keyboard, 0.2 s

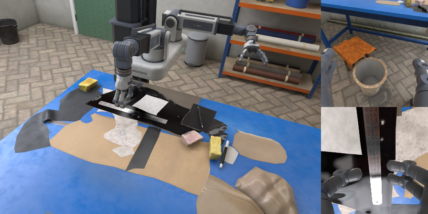R -116 649 851, 0 100 -1, -37 -1 -93, 37, tips 0 -28 129, 12 26 130, -12 26 130. L 583 643 1305, -8 39 -92, -100 1 9, 126, tips 0 75 145, 12 -74 147, -12 -74 147. Camera 690, 3 61 79, 100 -6 0

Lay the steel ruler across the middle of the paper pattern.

R> d1 f3 x1
